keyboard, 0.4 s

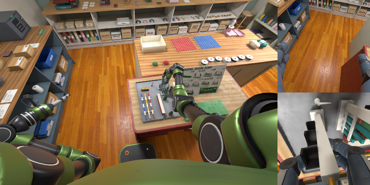R 241 833 613, -23 96 -16, 17 -12 -98, 0, tips 0 -9 145, 12 7 146, -12 8 147. L -455 496 251, -27 58 77, 95 0 33, 126, tips 0 75 145, 12 -74 147, -12 -74 147. Base. Camera 946, 0 86 51, 100 0 0

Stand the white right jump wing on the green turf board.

R> r28 w1
